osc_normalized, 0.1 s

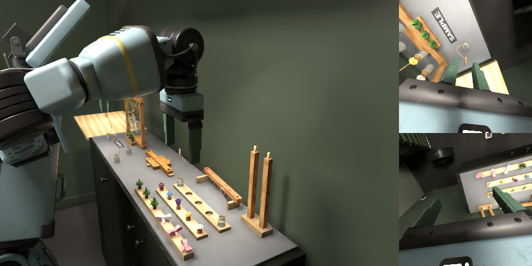R 310 -523 370, 0 0 -100, 1 100 0, 110. L 399 625 193, 0 0 -100, -74 67 0, 29. Base. Camera 46 -1070 602, 47 83 -31, 87 -49 1

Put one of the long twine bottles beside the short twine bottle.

[0.000, 0.000, 0.000, 0.000, 0.000, 0.000, -1.00, 0.000, -0.002, -0.037, 0.000, 0.000, 0.000, 0.48, 0.000, 0.000, 0.000]
